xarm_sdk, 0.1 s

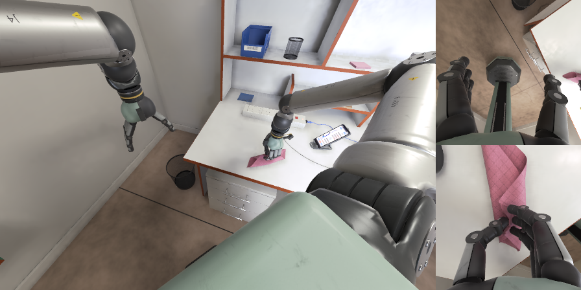R 391 -523 41, 0 0 -100, -97 23 -1, 5, tips 0 -9 144, 23 7 147, 0 14 147, -23 8 147. L 559 -36 292, 0 0 -100, 0 -100 0, 126, tips 0 76 145, 23 -74 147, 0 -74 147, -23 -74 147. Base. Camera 122 -44 650, 57 -35 -74, -52 -85 0
right.set_servo_cartesian([391.1, -523.5, 40.6, -179.7, -0.1, -103.6])
right.set_gripper_position(36)
right.move_thumb(0.0, -9.2, 144.5)
right.move_index(23.0, 7.4, 146.7)
right.move_middle(0.0, 13.8, 147.0)
right.move_ring(-23.0, 8.0, 146.6)
left.set_servo_cartesian([559.3, -36.3, 291.6, -179.9, 0.1, 0.0])
left.set_gripper_position(850)
left.move_thumb(0.0, 75.7, 144.9)
left.move_index(23.0, -74.1, 146.5)
left.move_middle(0.0, -74.1, 146.5)
left.move_ring(-23.0, -74.1, 146.5)
base.move(0.0, 0.0, 0.0)

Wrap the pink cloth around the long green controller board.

right.set_servo_cartesian([390.7, -523.5, 40.7, -179.7, -0.1, -103.6])
right.set_gripper_position(458)
right.move_thumb(0.0, -43.0, 146.4)
right.move_index(23.0, 45.3, 147.3)
right.move_middle(0.0, 42.8, 147.0)
right.move_ring(-23.0, 45.8, 147.2)
left.set_servo_cartesian([558.9, -36.4, 291.6, -179.9, 0.1, 0.0])
